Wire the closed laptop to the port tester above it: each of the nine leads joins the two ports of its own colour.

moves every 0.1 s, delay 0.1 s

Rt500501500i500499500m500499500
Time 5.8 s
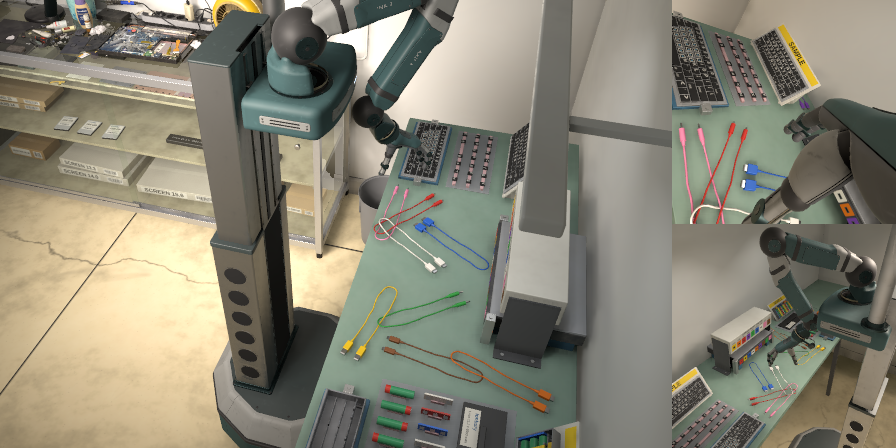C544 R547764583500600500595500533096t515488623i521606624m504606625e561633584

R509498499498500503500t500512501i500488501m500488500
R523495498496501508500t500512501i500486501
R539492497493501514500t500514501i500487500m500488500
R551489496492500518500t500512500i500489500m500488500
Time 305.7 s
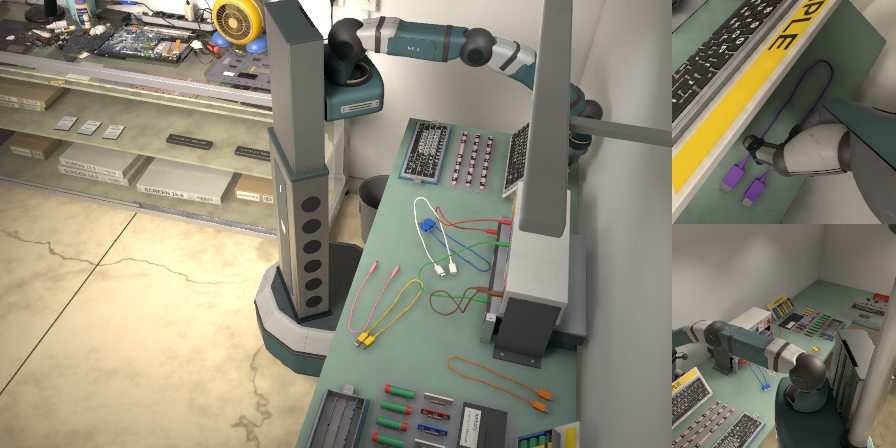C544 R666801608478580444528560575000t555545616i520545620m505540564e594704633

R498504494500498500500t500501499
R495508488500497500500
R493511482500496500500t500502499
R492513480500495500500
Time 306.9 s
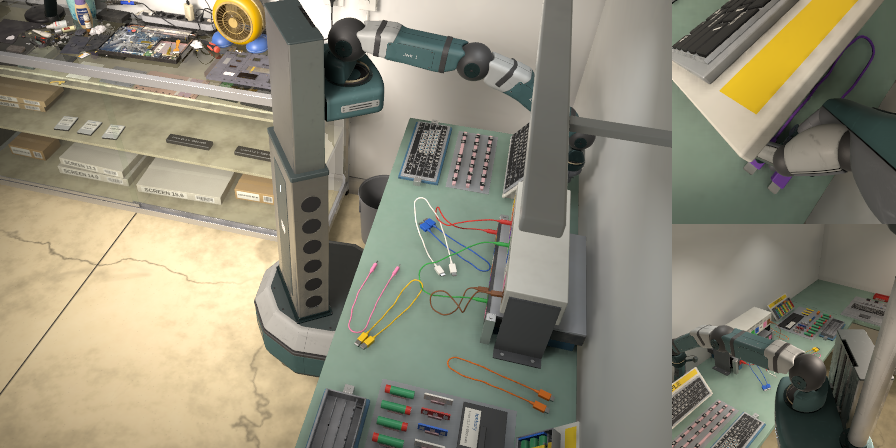C544 R662813598483580442522560577000t555547615i520545620m505540564e593712628

hold
Ri501501500
Rt488505502
Rt487506502
Rt487506501i500501501
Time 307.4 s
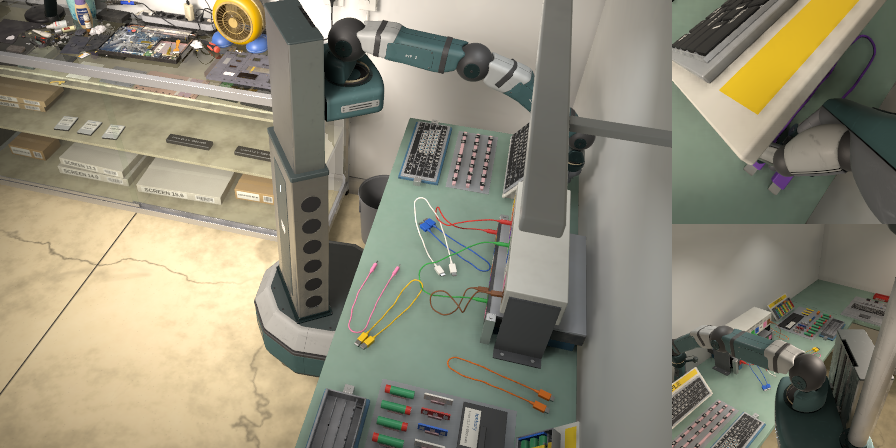C544 R662813598483580442522560577000t550548617i521546619m505540564e593712628

Rt487505501i499500501
Rt487504502
Rt486503502i499499500
Rt487501502i500499499
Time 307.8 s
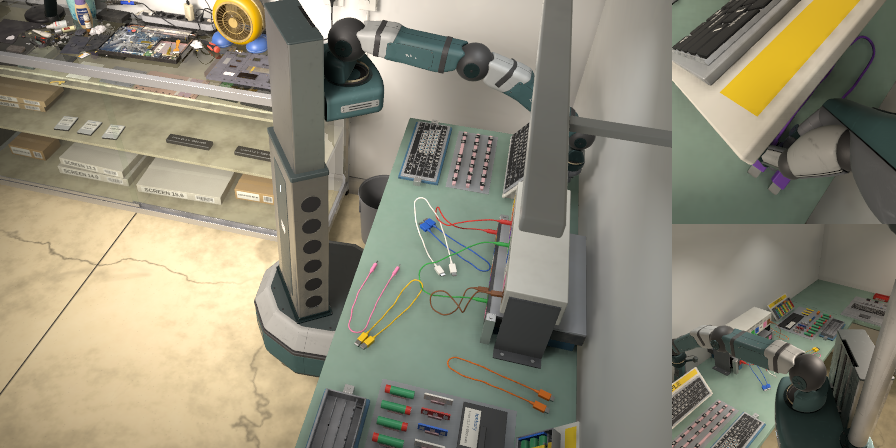C544 R662812598483580442522560577000t547548618i520546620m505540564e593712628

Rt487500503
Rt487501502
hold
hold
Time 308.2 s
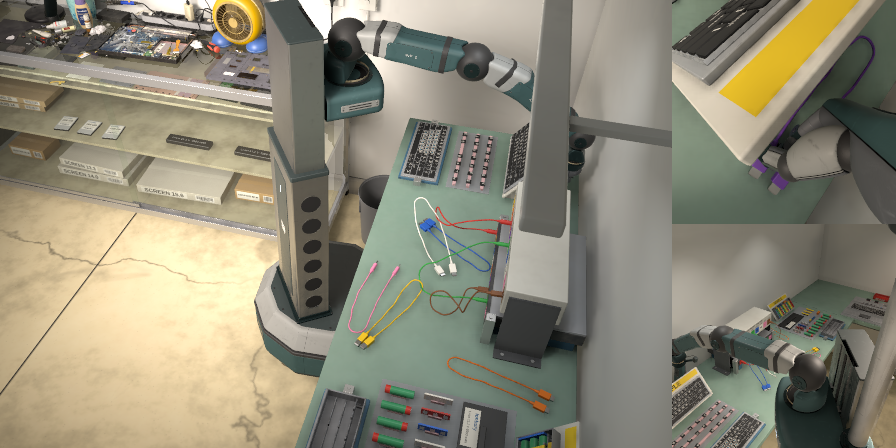C544 R662813598483580442522560577000t547547618i520545620m505540564e593712628

R500498499
R500495498
R497494490500503500500
R493494481500506500500
R489496475500512500500
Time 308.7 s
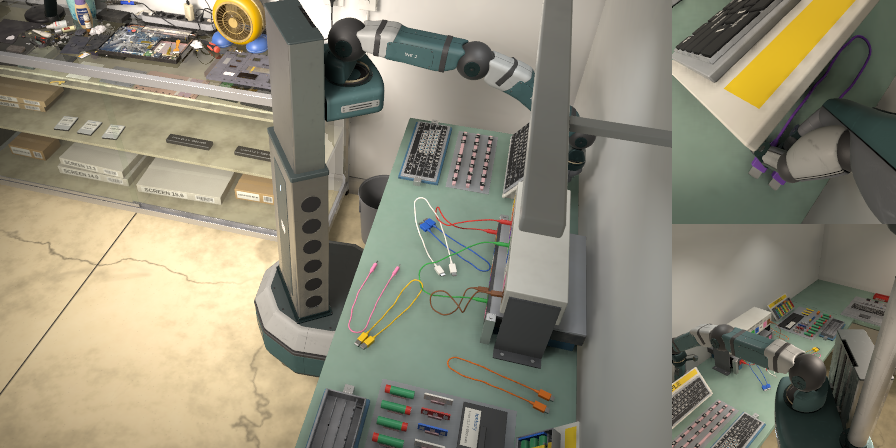C544 R661811595482580443525560576000t546547618i520545620m505540564e592710625

R486498472500518500500
R483499474500524500500
R480500477500527500500
R475500484500525500500
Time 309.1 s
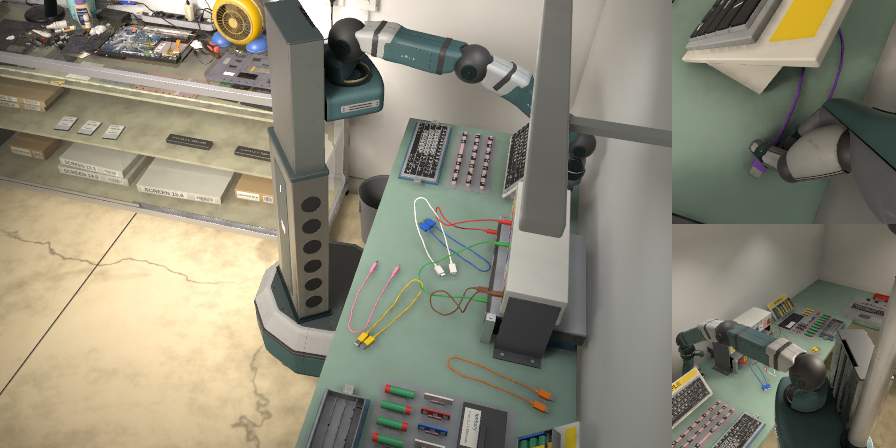C544 R654810584466580450545560566000t546547618i520545620m505540564e590708618

R471500491500521500500
R469499496500517500500
R469500500500514500500
R469500502500511500500
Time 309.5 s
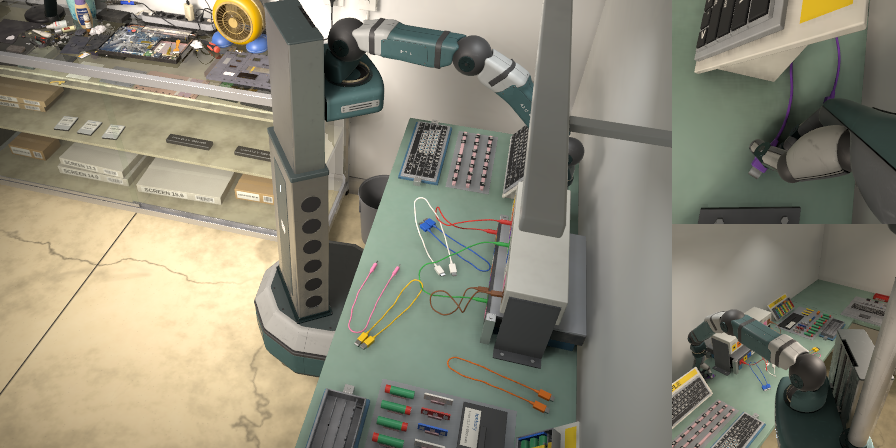C544 R642810581453580463563560549000t546547618i520546620m505540564e587696614

R469500503500508500500
R468499504
R468499506
R468500507500498501500
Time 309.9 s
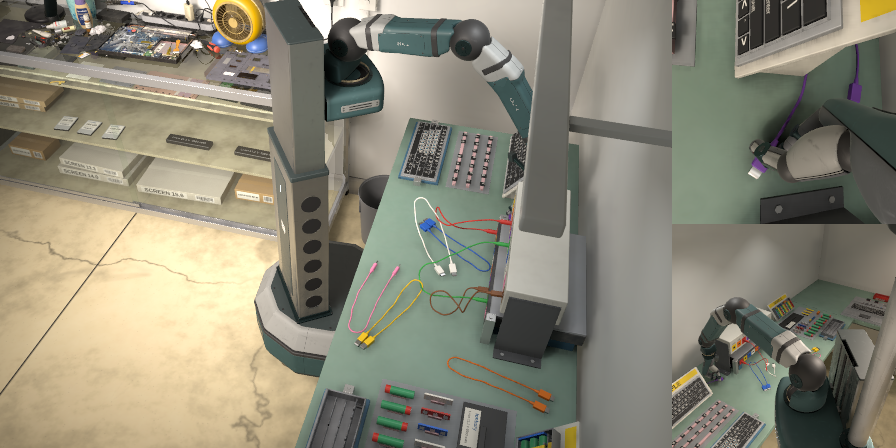C544 R626810583450580467567560543000t546547618i520545620m505540564e583685613

R468500507500495501500
R469500507500494500500
R469500508500494500500
R474500507500495501500
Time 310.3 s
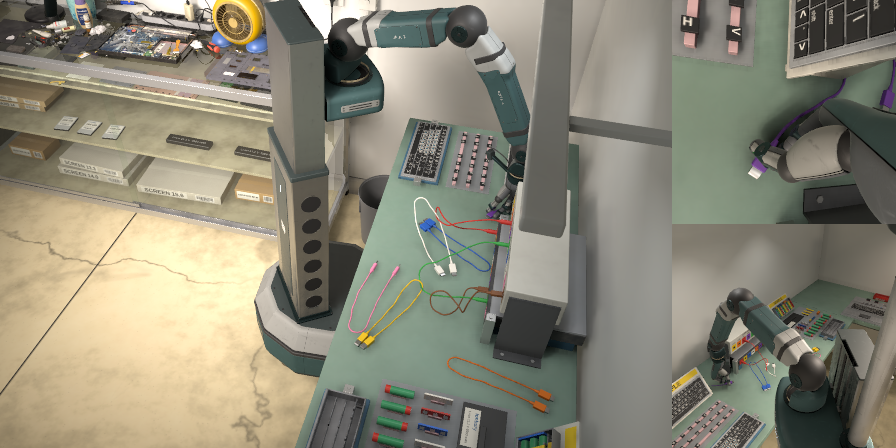C544 R613810586453580463564560548000t546547618i520545620m505540564e579677612

R480500505500496501500
R488500503
hold
hold
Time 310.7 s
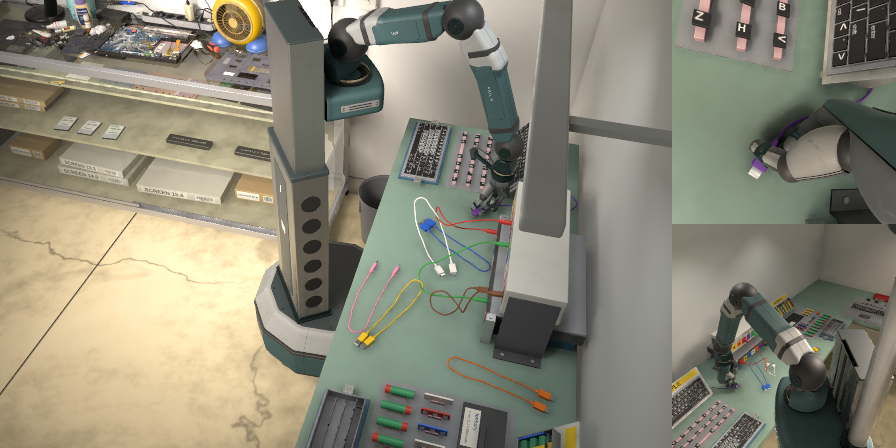C544 R607810587454580462562560551000t546547618i520545620m505540564e578674612

hold
hold
hold
R500500500500500500500
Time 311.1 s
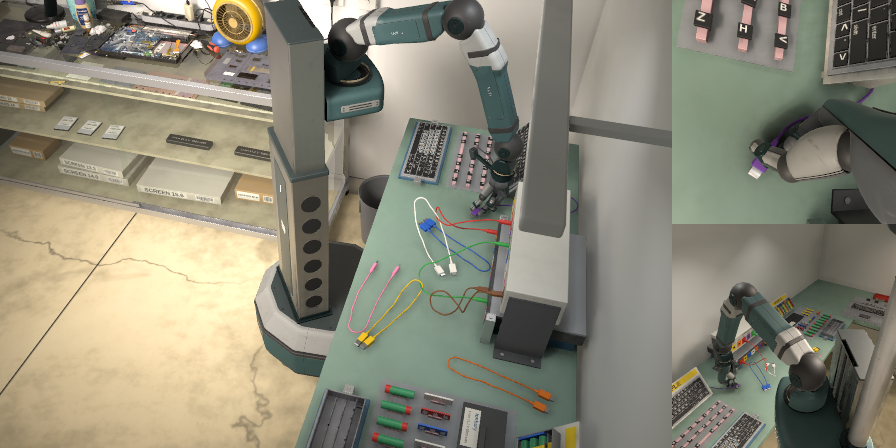C544 R607810587454580462562560551000t546547618i520545620m505540564e578674612

R500498500
R500494500
R500486500
R499474500
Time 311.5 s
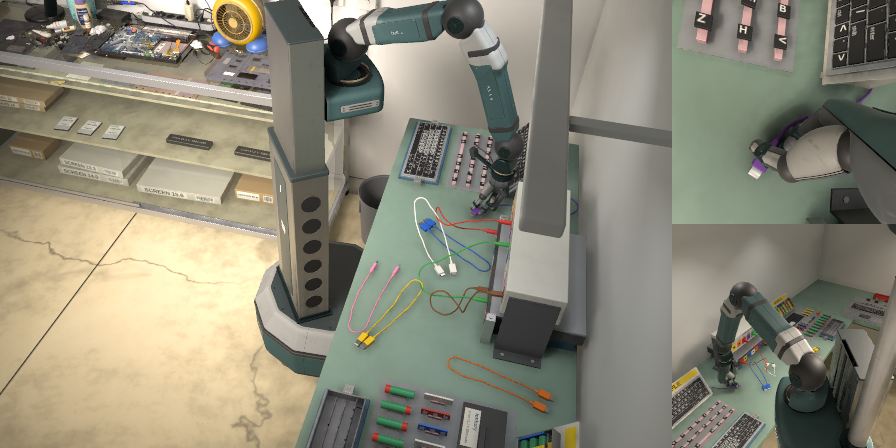C544 R607808587454580462562560551000t546547618i520545620m505540564e577672613

R495463501500506500500
R488455502500517500500
R482453503500526500500
R479455504501531500500
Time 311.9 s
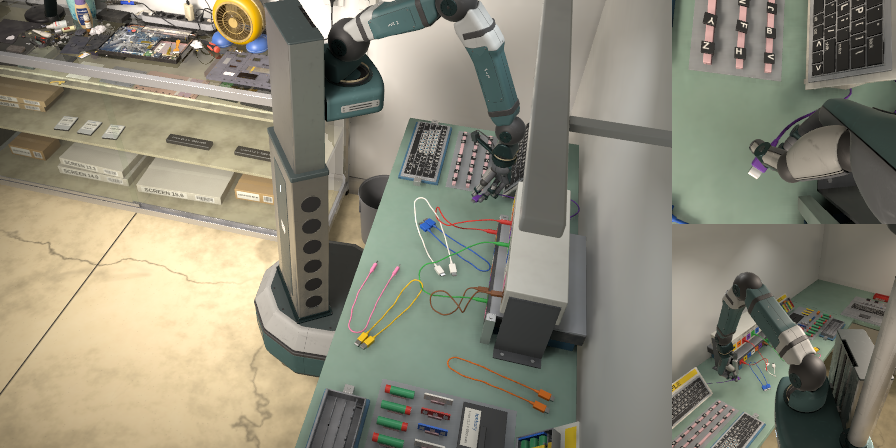C544 R604792588449580469570560540000t546547618i520545620m505540564e569657616

R478458504501532501500
R477460503501532501500
R479465500500532500500
R482473494500533500500
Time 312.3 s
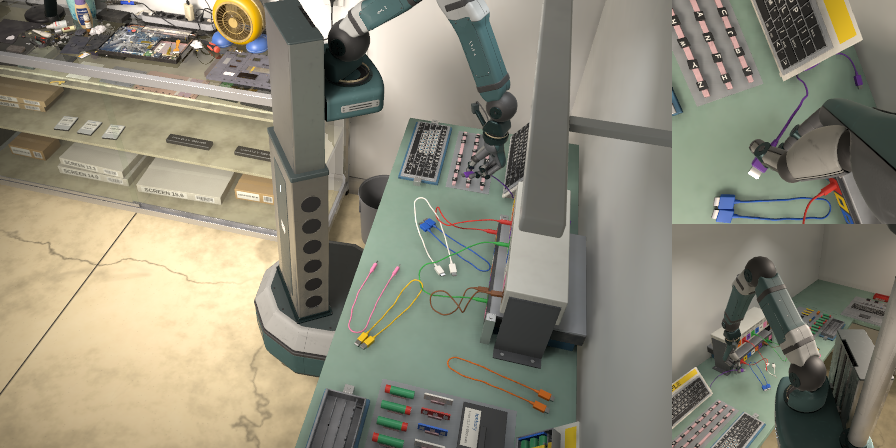C544 R594774590440580497580560504000t546547618i520545620m505540564e556644619

R485481488501533501500
R488488483501532501500
R490493479500532500500
R491496477500532500500
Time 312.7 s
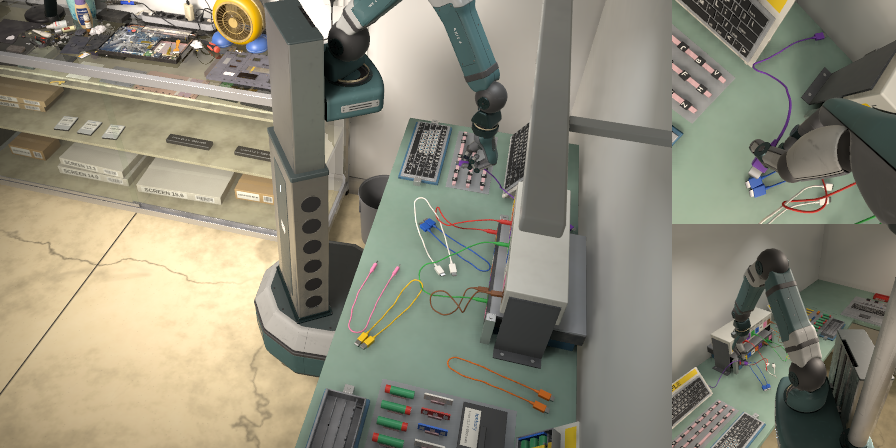C544 R588767586445580525573560467000t546547618i520545620m505540564e549641617

R491498476500532500500
R491500475500532500500
R491501475500533500500
R491500475500532500500
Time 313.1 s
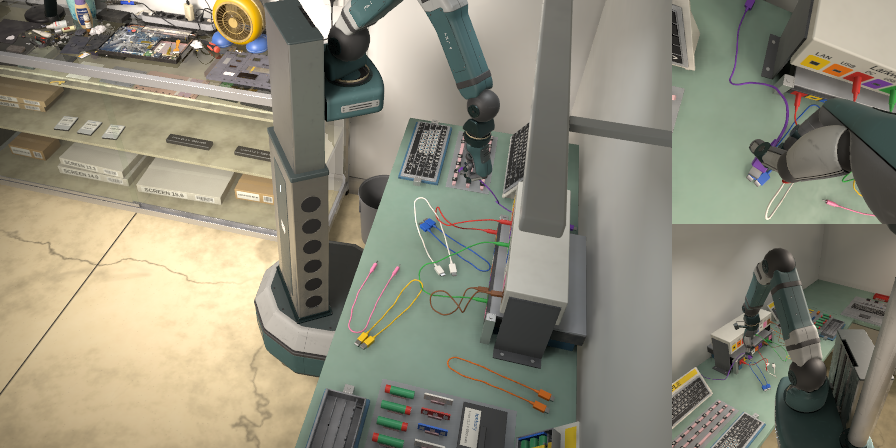C544 R585766576463580548548560437000t546547618i520545620m505540564e546642611

R490500475500532500500
R490500476500532500500
R490500476499532500500
R490500476499532500500
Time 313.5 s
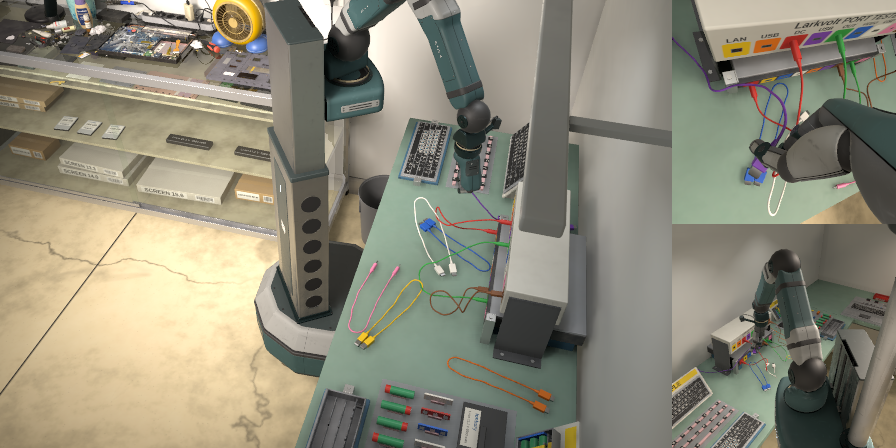C544 R582766566490580560513560421000t546547618i520546620m505540564e543644607

R490500476500532500500
R490500476500532500500
R489500476500533500500
R490500476500533500500
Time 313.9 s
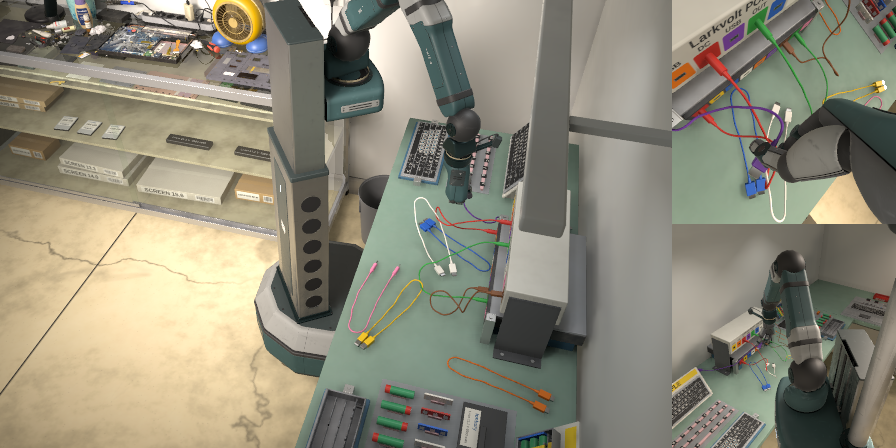C544 R579766555518580558475560424000t546547618i520546620m505540564e540645602

R490500476500532500500
R490500476499532500500
R490500476499532500500
R490500476500532500500
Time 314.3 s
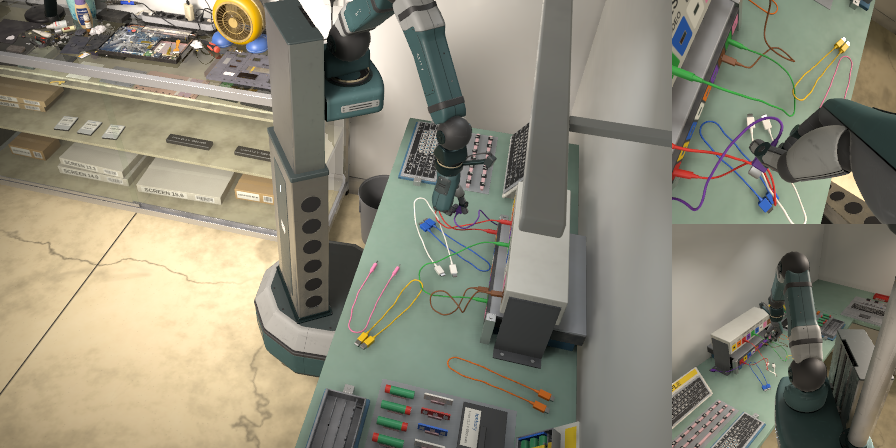C544 R575766544543580542443560444000t546547618i520545620m505540564e537647599

R491500476500533500500
R493502476500533500500
R496507478500532500500
R501513479500532500500
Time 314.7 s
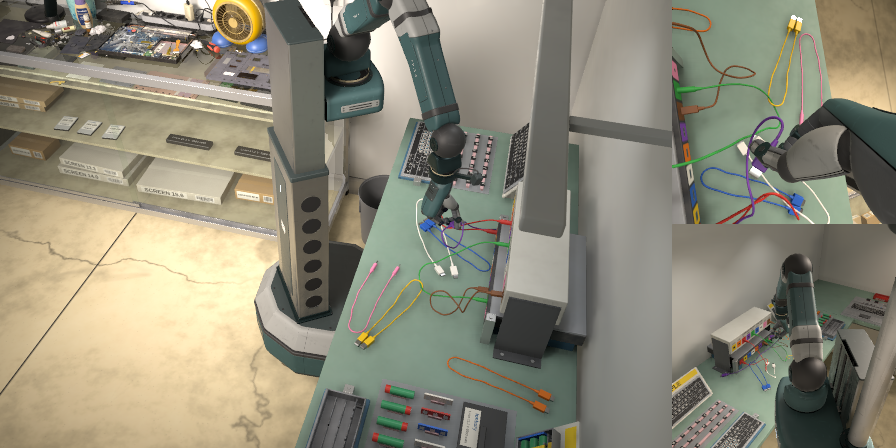C544 R572767533558580518423560477000t546547618i520545620m505540564e536651595

R509523482499531500500
R519535487499529500500
R526543492500526500500
R528544494500522500500
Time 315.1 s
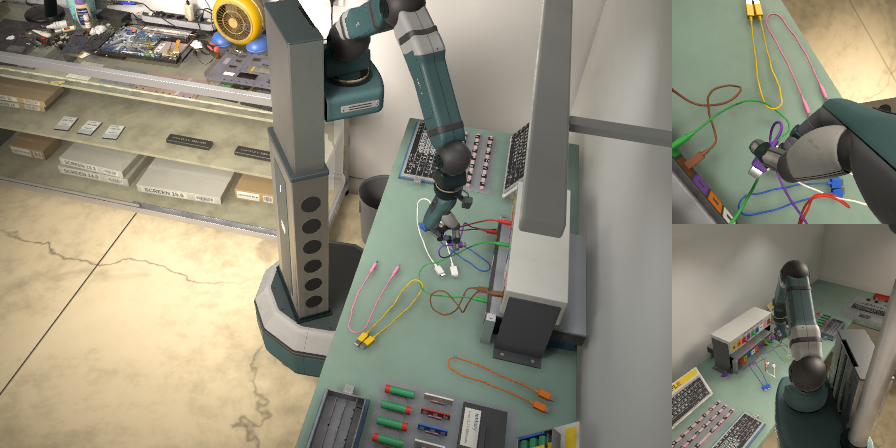C544 R579781525559580489422560516000t546547618i520545620m505540564e543662588

R525539495499517500500
R519531496499510500500
R513523496
R510518497
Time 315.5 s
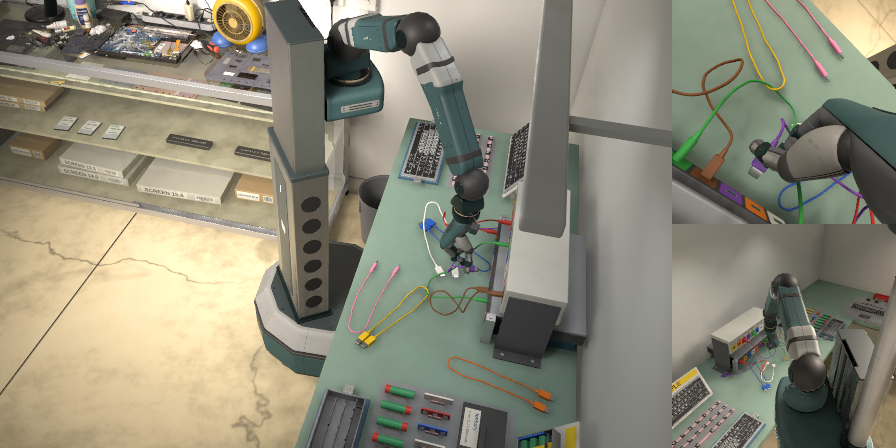C544 R588794523556580479425560528000t546547618i520545620m505540564e550674584

R507512498
hold
R501501500
hold
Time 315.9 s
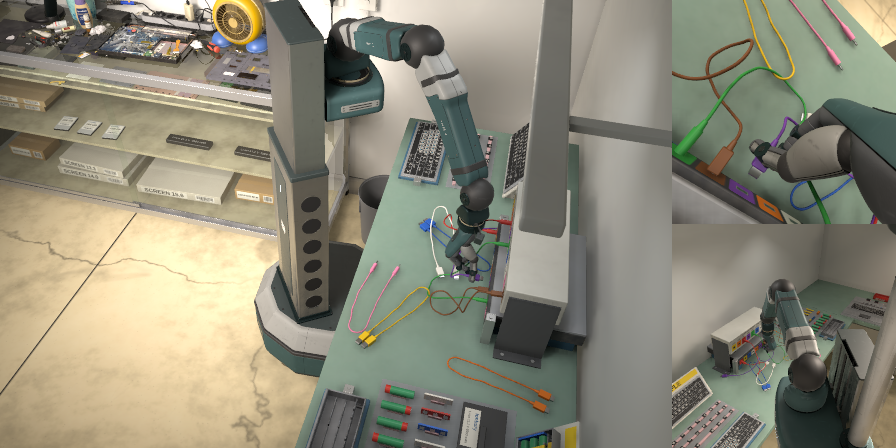C544 R590798522556580479425560528000t546547618i520545620m505540564e551678583

hold
R501500499500500500500
R503499498500501500500
R507500498
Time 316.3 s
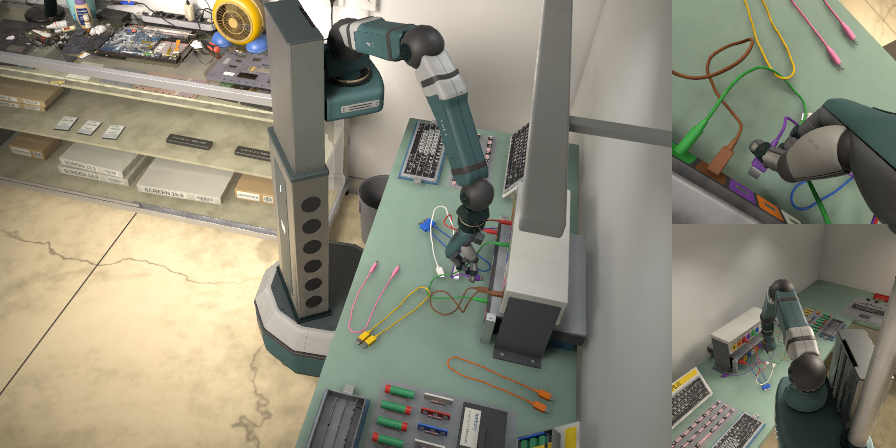C544 R590798521556580479425560528000t546547618i520545620m505540564e551678583

R510500497
R508500497
R505499499
R504499499
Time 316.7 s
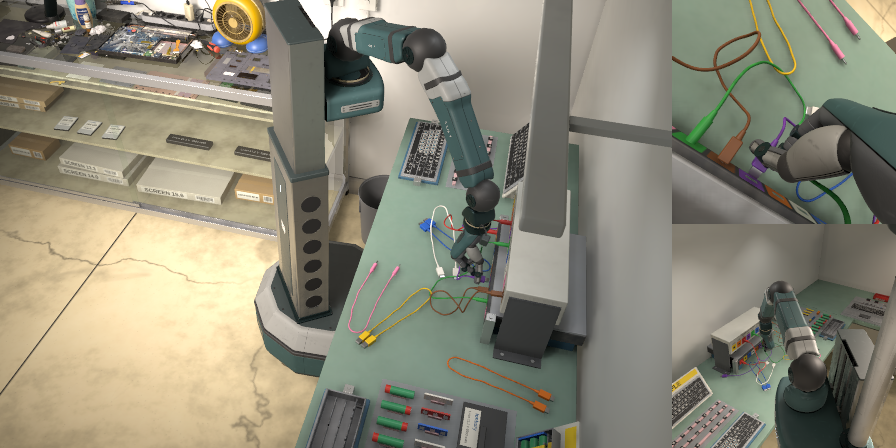C544 R594799520556580478425560529000t546547618i520545620m505540564e553680583

R505500499
hold
hold
R502500499
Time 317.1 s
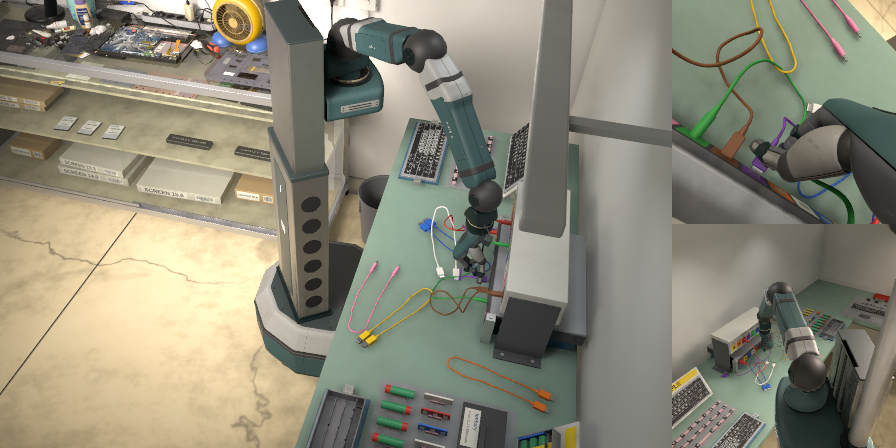C544 R595798520556580478426560529000t546548617i520546620m505540564e553680583

hold
hold
R504500499
R506500499
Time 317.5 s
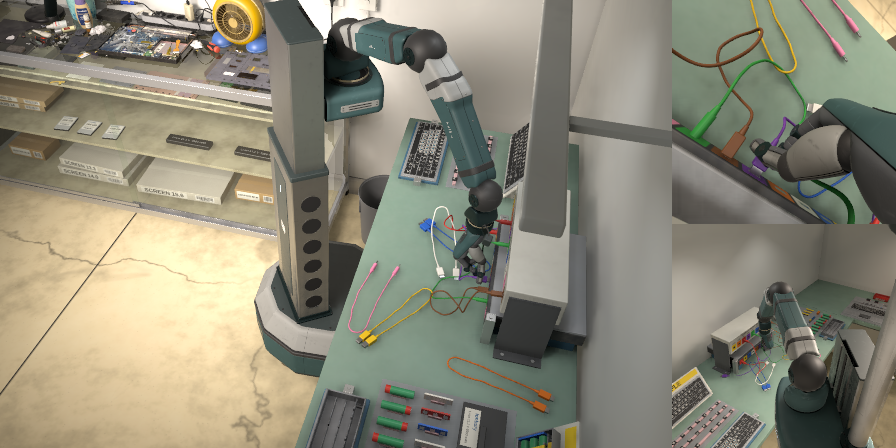C544 R595798520556580478426560529000t546548617i520546620m505540564e553681583

R507500498
R507500497
R508501497
R509501497
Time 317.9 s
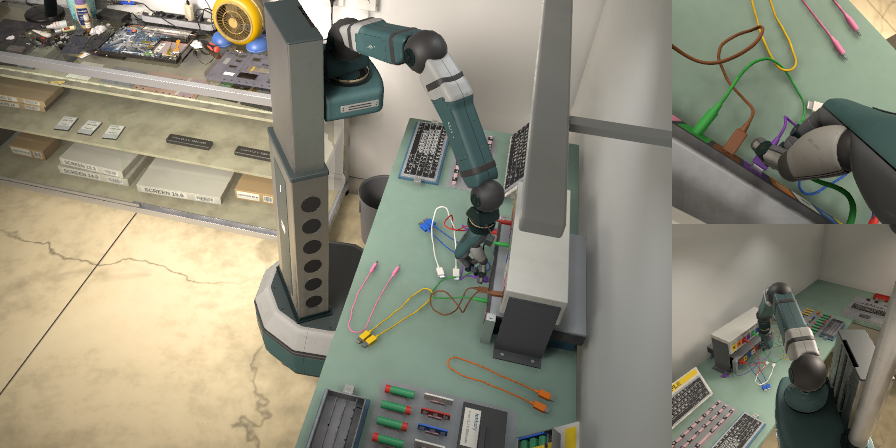C544 R596798520556580478426560529000t546550616i520548621m505540564e554681583

R510501496
R511501496
R512501495
R512502495
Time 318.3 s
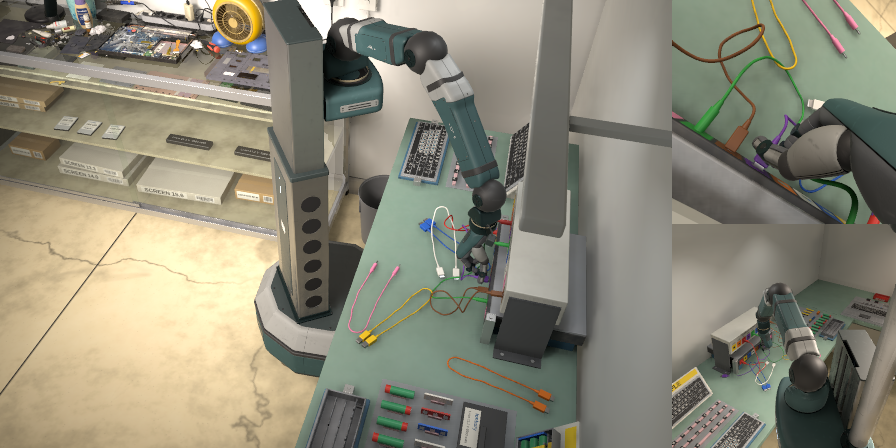C544 R597798520556580478426560530000t546552615i520550621m505540564e555682583

R511502496
hold
hold
R506502498i500496498
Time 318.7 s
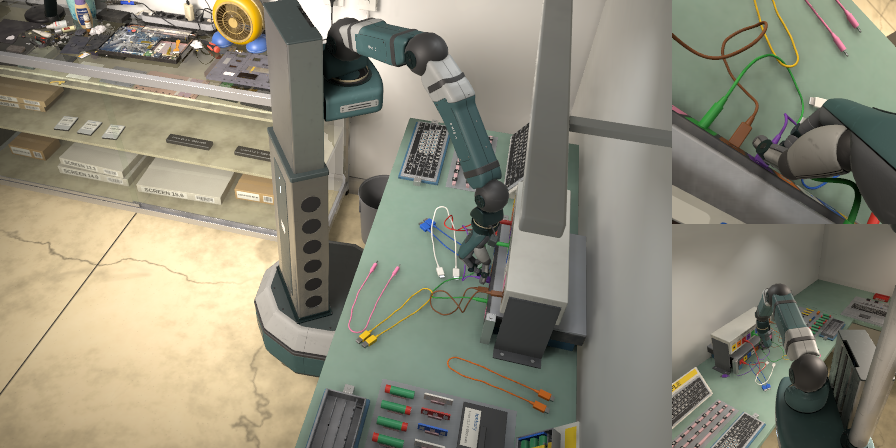C544 R598798520556580478426560530000t546552615i520550621m505540564e555683583

R503502499t492498503
R500502500
R498502502
hold
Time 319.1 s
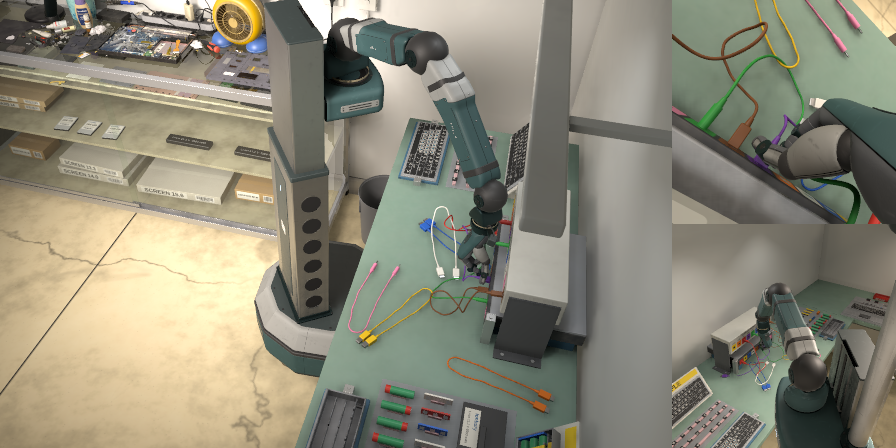C544 R597798520556580478426560529000t547550616i519548620m505540564e554681584

R500501501t492501502i500500501
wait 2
Rt503494502
hold
Rt504494501
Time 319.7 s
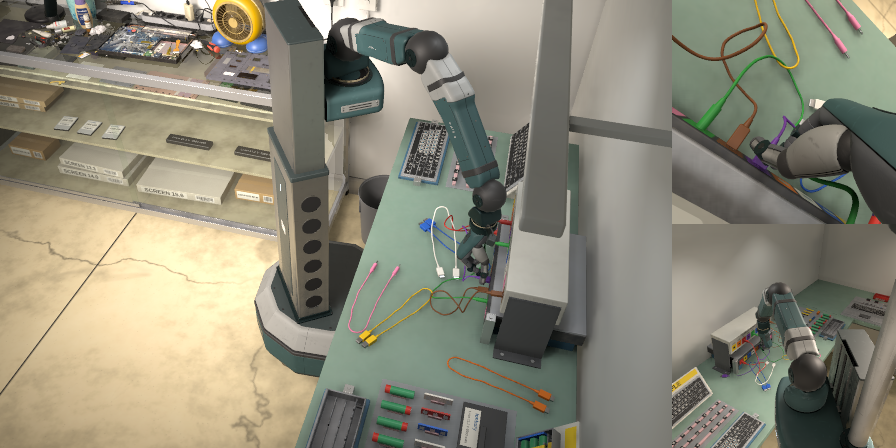C544 R597798520556580478426560529000t550547618i519548621m505540564e554681584

Rt505494501
Rt505495500
Rt505498499
Rt504499499
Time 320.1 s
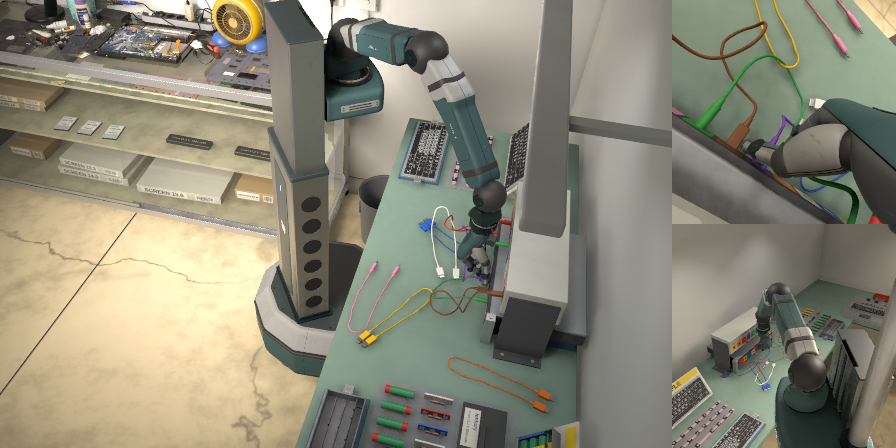C544 R597798520556580478425560529000t554542618i519548621m505540564e554681584

Rt504501498
Rt504503498
hold
Rt504503498
Rt504501498
R499499499t513498494
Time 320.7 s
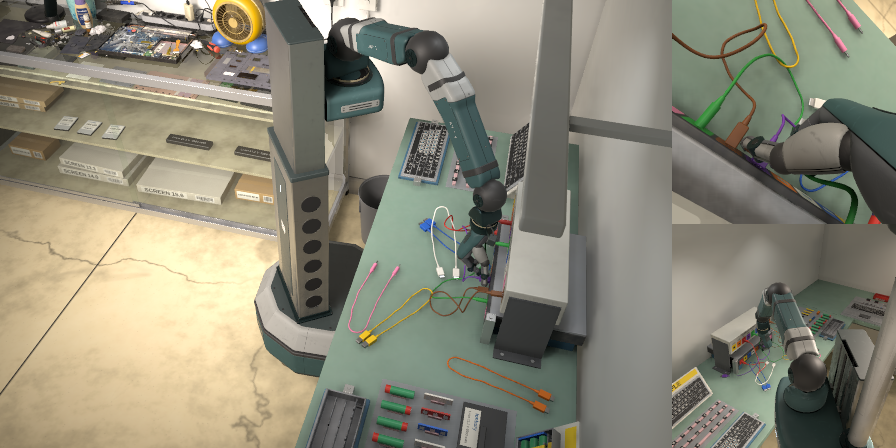C544 R597798520556580478425560528000t556544617i519548621m505540564e554681584

R498495500t522494489
R495490501t523491489
R489483502500502500500t516493492
R485478505500502500500t491502505
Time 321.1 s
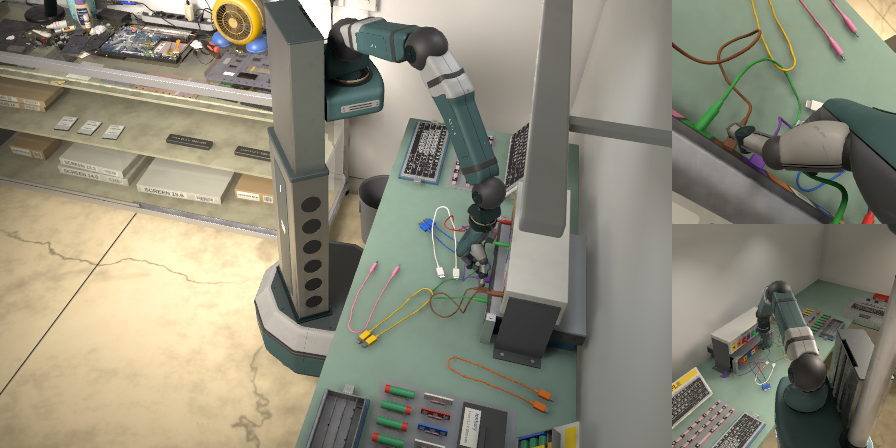C544 R595794521556580478426560529000t578536607i519548621m505540564e553677585

R484469506500502500500t481507509
R485461505t481508508
R490452503500501500500t488506504
R496445502499500500500
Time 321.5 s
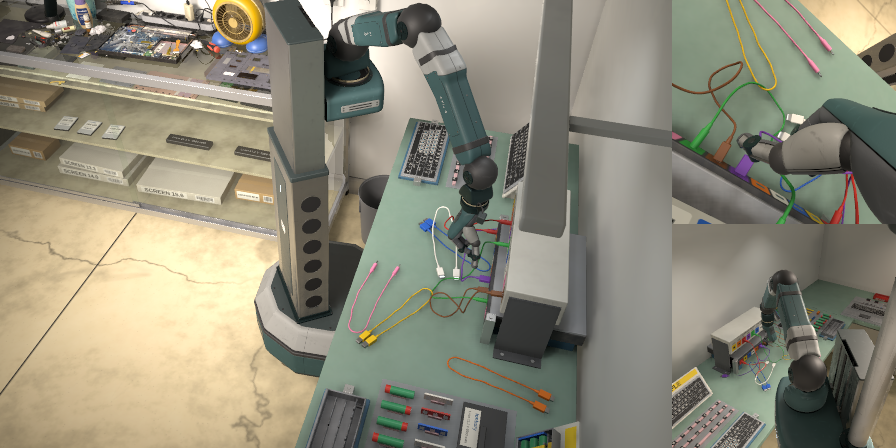C544 R589778523556579476427561531000t557544616i519548621m505540564e547663589

R500442502499499500500t497502501
R502444505499498500500
R508455518499495500500t499500500
R515468534499492499500
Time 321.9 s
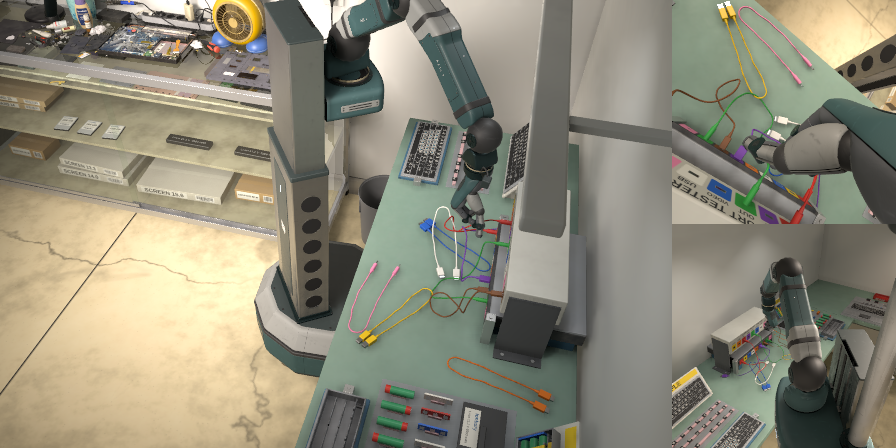C544 R591754528558578478426562526000t554546617i519548621m505540564e543650599

R520484546499490499500
R522495551499488499500
R523500552499487499500
R524501552499487499500
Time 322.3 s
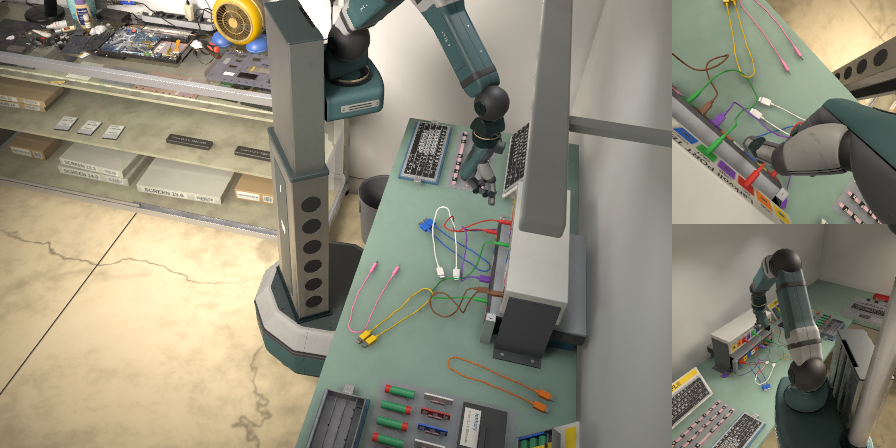C544 R599751547562577485424563513000t554545617i519548621m505540564e544641612

R524500552499487499500
R523500553499486499500
R523500552499486499500
R523500552499486499500
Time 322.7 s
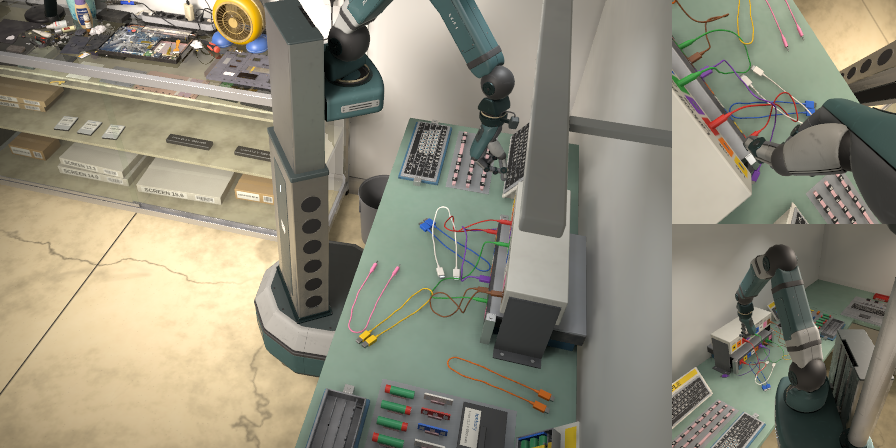C544 R609751570565576496424565496000t554545617i519548621m505540564e545636622

R524500553499485499500
R524500553499484499500
R524503552499485499500
R523508549499486498500
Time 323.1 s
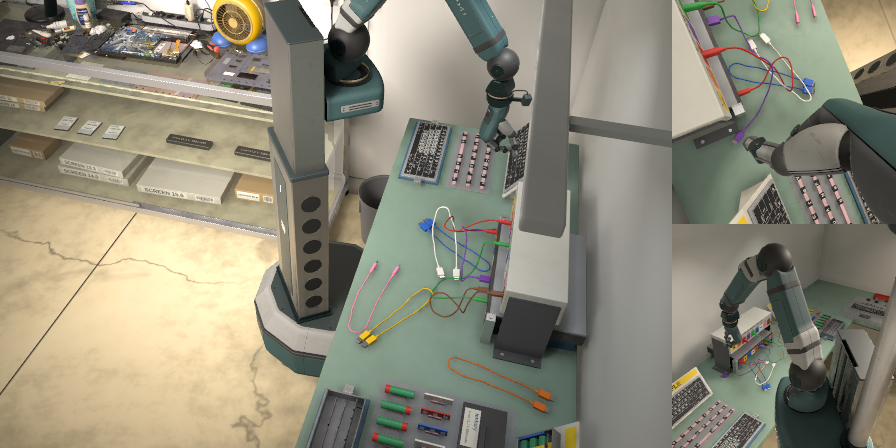C544 R619752596566575511429566477000t554545617i519548621m505540564e547634631

R517525538499488498500
R511543524499492499500
R505554511499496499500
R502556503499498499500
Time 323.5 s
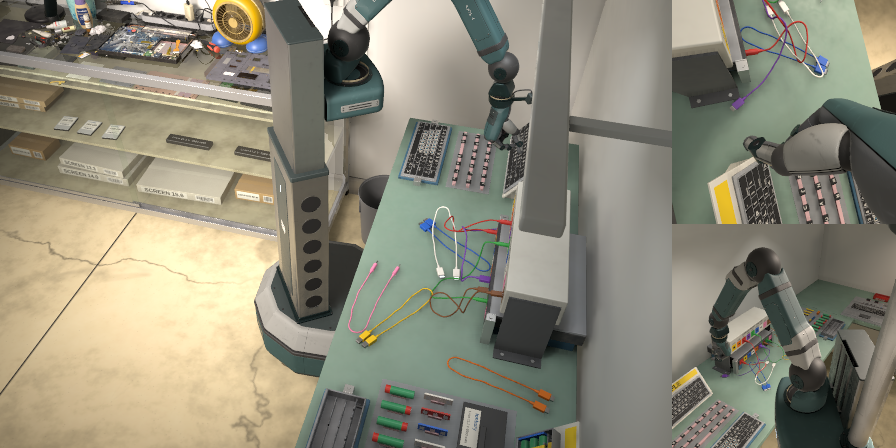C544 R623767605565574517432567469000t554545617i519548621m505540564e557640631

R500549501
R499538500
R499521499500500499500
hold
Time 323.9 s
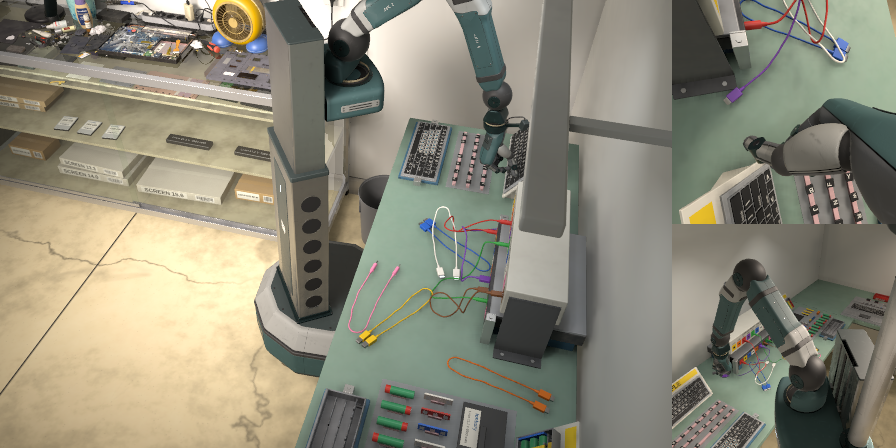C544 R623784605566573517433567468000t554545617i519548621m505540564e567649627

R499500500
R499499500500500500500
R500500500
hold
R499501498499496499500t487484504i498522498m501503511
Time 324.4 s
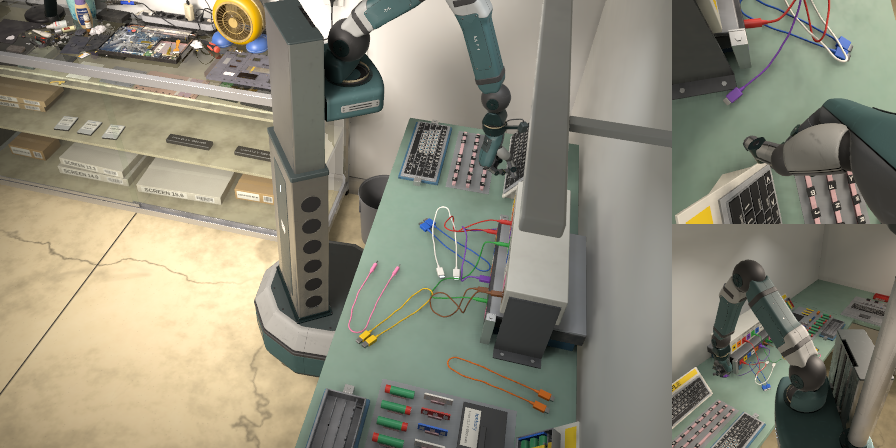C544 R623784605566573517434568468000t554545617i519548621m505540564e567649627

R497504495497488498500t475477499i497530486
R495508491495480498500t465474489
R494510488492474497500i499508490
R493511487490471497500t487494490i500499498
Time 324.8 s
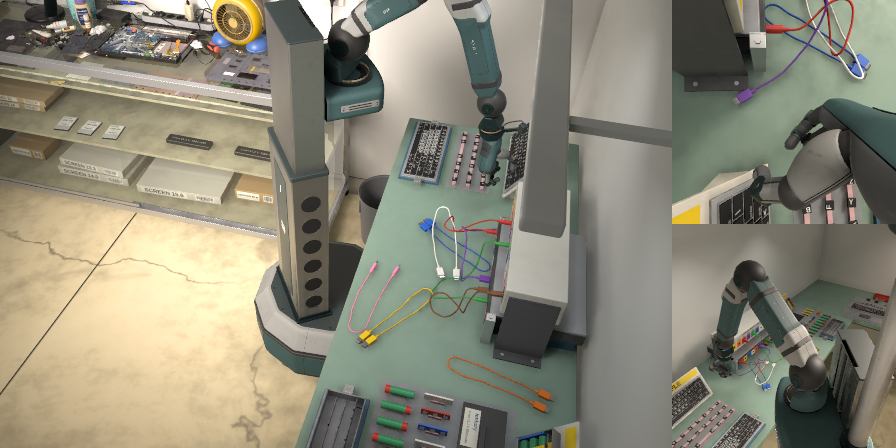C544 R621786602562573529447566447025t520520610i517576608m506543574e567651623

R493511487489471498500t497501496
R494511487488470498500
R494511487487470499500
R494511488487471500500
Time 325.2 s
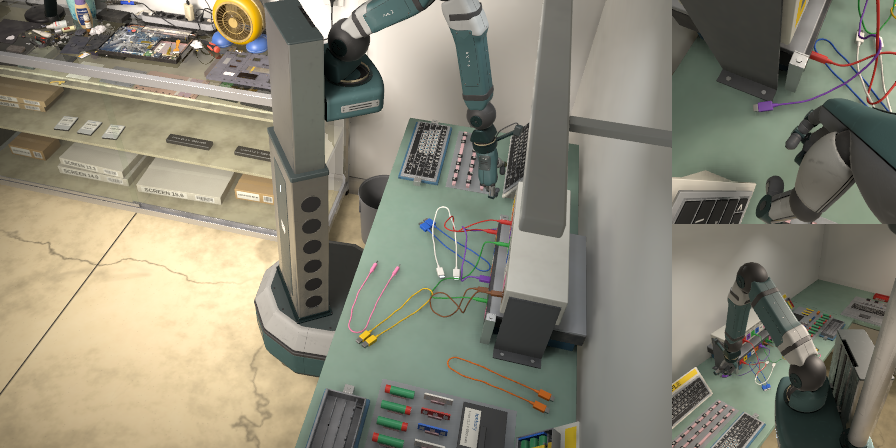C544 R618792597549577541479556420023t517520606i517573608m506543575e567654618

R494510488487471501500
R494510489486471501500
R494510489485472501500
R494510490485472502500
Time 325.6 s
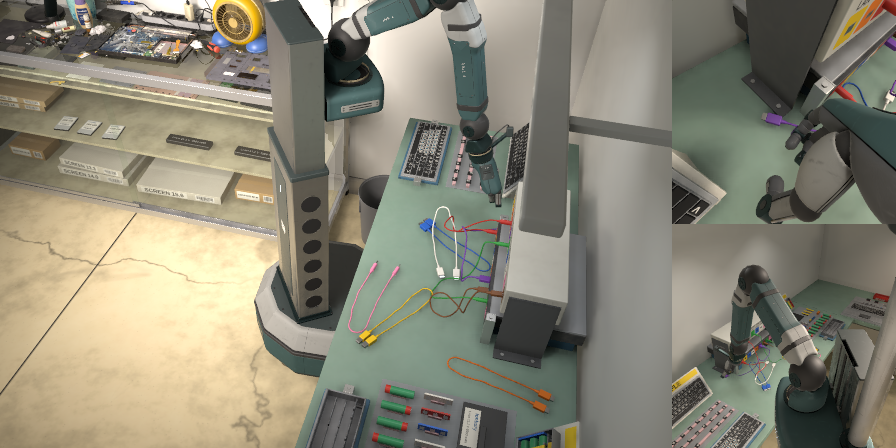C544 R615796593530586541516537409022t517520606i517573608m506543575e568658614

R494510491484472503500
R494510491484472503500
R495510492484473504500
R495510492483473504500
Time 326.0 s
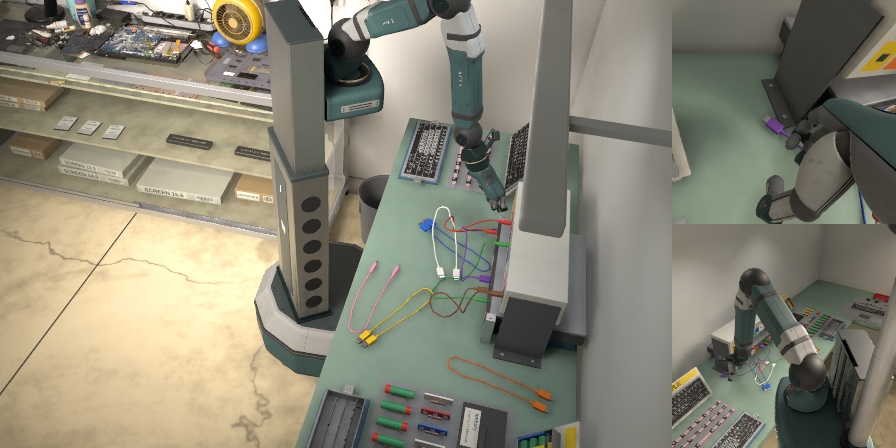C544 R612802588509596525555516418022t517520606i517573608m506543575e569662610

R494510492483473505500
R494509493482474505500
R494510493482474506500
R495509494483477506500
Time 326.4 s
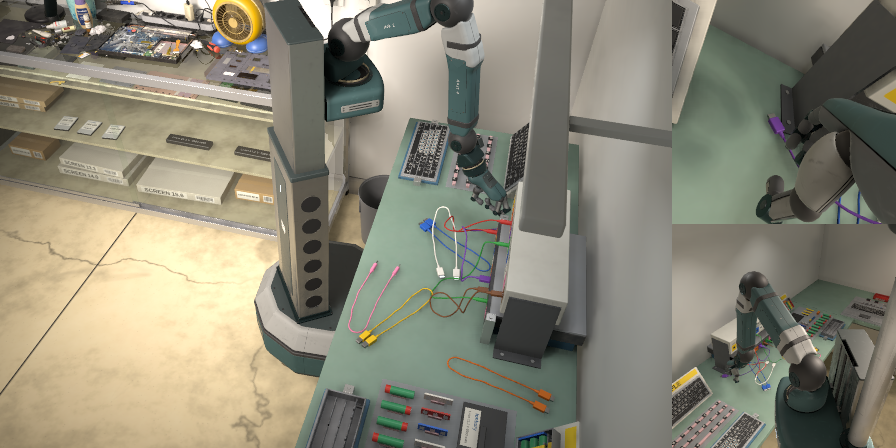C544 R609805584498600503580504440022t517520606i517573608m506543575e570666608

R495508495486481505500
R497505497490487503500
R498502499
R499501500
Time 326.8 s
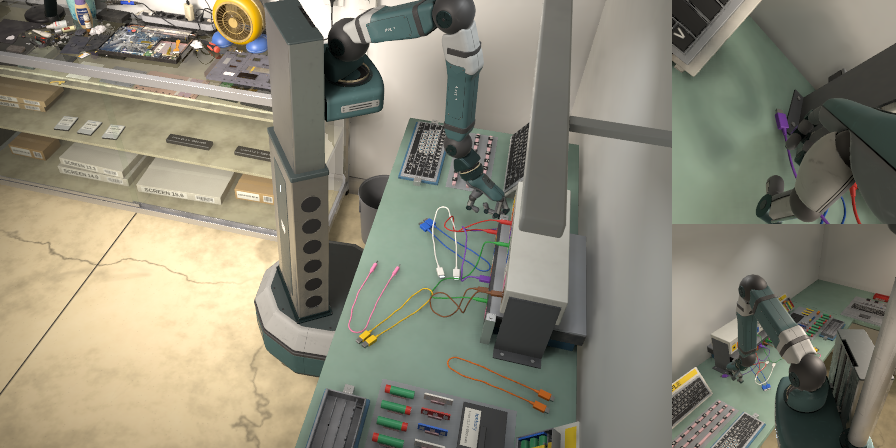C544 R608808582494599487590500456022t517520606i517573608m506543575e571668607

R500500500500500500500
hold
R505501498
R512502495500499500500
R521503492
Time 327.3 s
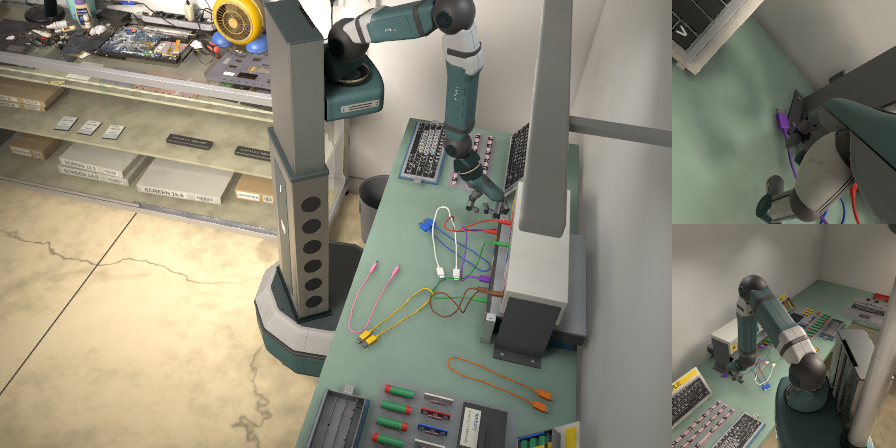C544 R610808581494599487590500457022t517520606i517573608m506543575e572669607

R527504490500498500500
R530505488500498500500
R531506488500498500500
R525508491
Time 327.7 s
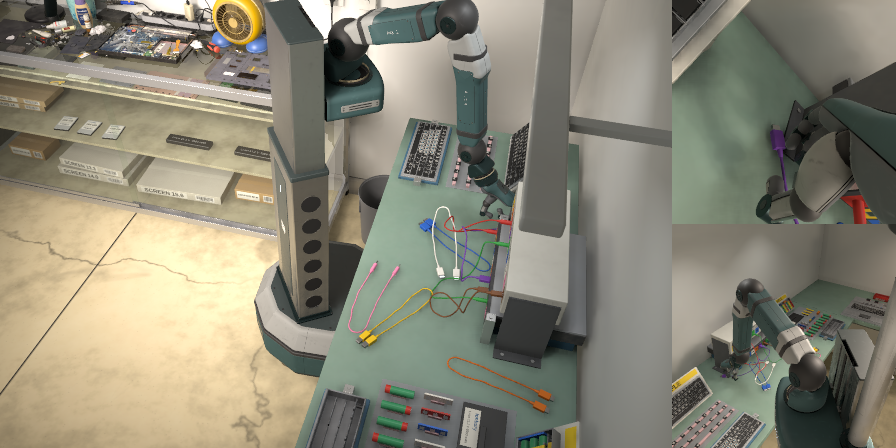C544 R622810576494599487591500459022t517520606i517573608m506543575e575674607

R516511495
R507511498
R503509499
R501505500
